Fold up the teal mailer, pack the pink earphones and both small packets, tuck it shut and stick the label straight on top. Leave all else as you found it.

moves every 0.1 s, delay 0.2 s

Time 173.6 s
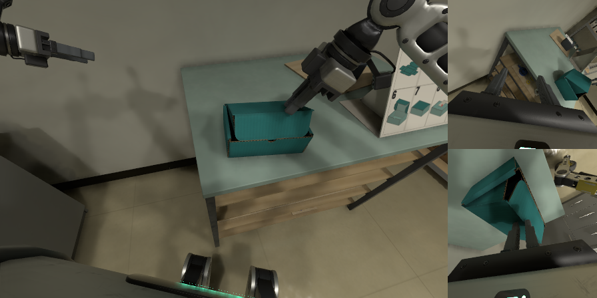C551 R539565332458591508483500401013e606545278 L405553375563552558578464448061e379532272 E510551

L446492499494480499503
L460495500495485500500
L474497501497490500500
L486498501499495500500
L494499501500498500500
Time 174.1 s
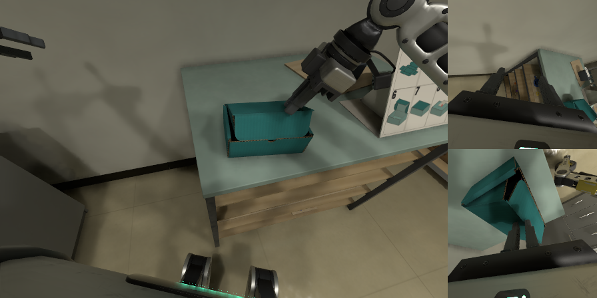C551 R539565332458591508483500401013e606545278 L374549375538558572590458486071e378530269 E510551

hold
hold
hold
R499504504500500500487
R498508507
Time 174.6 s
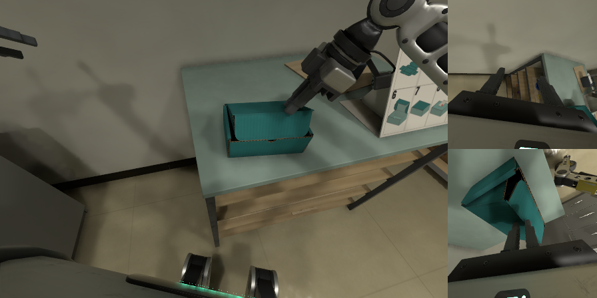C551 R539565332458591508483500401013e605545278 L370548376535559573590458491071e378529270 E510551

R498513505
R499517500
R499519497
R499519496
R499518497
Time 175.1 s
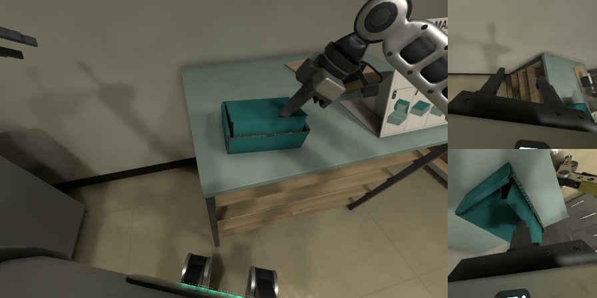C551 R539571334458591507483500401000e605547279 L370548376535559573590458491071e378529270 E510551

R499515499
R500513500
R500510500
R500506500
hold
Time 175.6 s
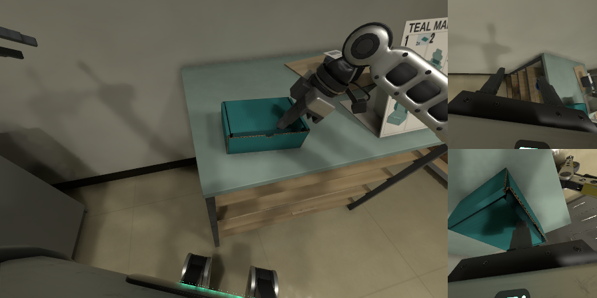C551 R538579333458591508483500401000e605551276 L370548376535559573590458491071e378529270 E510551

hold
hold
hold
hold
hold
hold
hold
hold
hold
L500500500
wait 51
R500495500
R500489501
R500484502
R500484502
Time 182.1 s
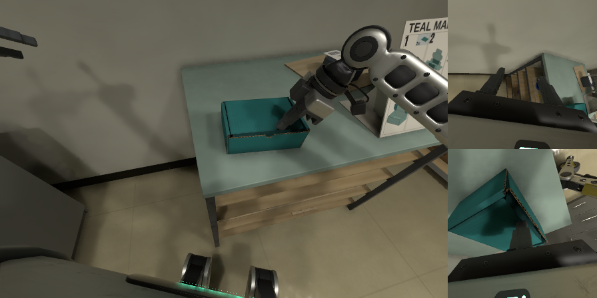C551 R538579333458591507483500401000e605552276 L370548376535559573590458491071e378529270 E510551

R500490501
hold
hold
R498489502
R494479504500499500500
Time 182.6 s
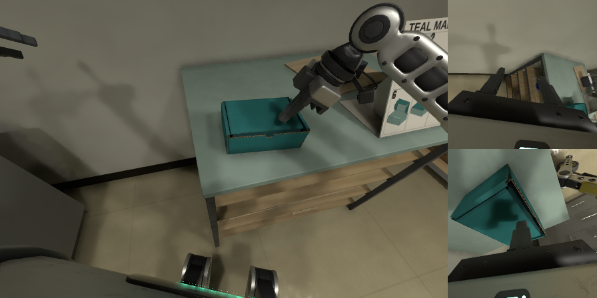C551 R538573334458591508483500401000e605549278 L370548376535559573590458491071e378529270 E510551

R481481511500495500500
R469488519499492500500
R463493522499490499500
R464494520500490499500
R472495515501493500500
